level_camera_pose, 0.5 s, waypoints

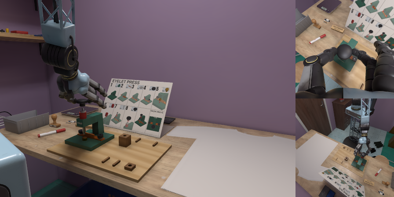R -286 186 840, -4 69 73, 100 -1 6, 41, tips 0 -34 176, 30 95 176, 0 30 178, -30 95 176. Base. Camera 405, 0 21 98, 100 0 0
R429547460496569573600499506041t500500500i500500500m500500500r500500500 B500500500

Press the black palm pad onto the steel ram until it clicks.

R429548460496569573600499506026t500526491m500461484
